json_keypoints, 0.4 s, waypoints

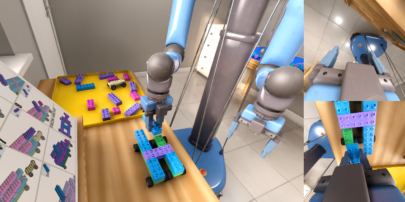R 459 -1 83, 0 -1 -100, 95 -31 0, 31. L 296 261 94, 0 0 -100, 0 -100 0, 94. Base. Camera 773 262 472, -61 -55 -57, -70 71 7
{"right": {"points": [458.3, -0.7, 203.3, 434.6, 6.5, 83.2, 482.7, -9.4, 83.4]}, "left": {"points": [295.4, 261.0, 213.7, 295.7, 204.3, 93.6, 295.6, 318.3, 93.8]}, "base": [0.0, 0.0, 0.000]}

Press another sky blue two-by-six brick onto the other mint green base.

{"right": {"points": [457.4, 38.7, 198.0, 448.2, 42.2, 78.0, 467.1, 34.3, 78.1]}, "left": {"points": [295.4, 260.9, 213.7, 295.7, 204.1, 93.6, 295.6, 318.1, 93.8]}, "base": [0.1, 0.1, 0.000]}
